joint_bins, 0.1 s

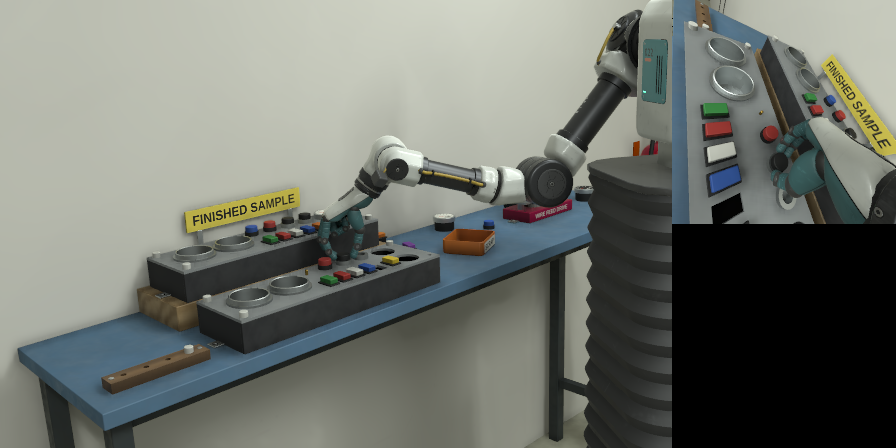R joints 33 -5 73 -12 -71 12, 621 -210 85, 0 0 -100, 98 -18 0, 25, tips 15 26 124, 23 67 125, 7 67 125, -10 43 56, -22 41 51. Torso joints 442. Base. Camera 756 1326 535, -8 -97 -24, -99 10 -6

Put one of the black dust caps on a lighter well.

128 128 128 128 128 128 80 128 128 128 128 128 128 128 128 128 128 128 129 128 128 128 128 128 128 128
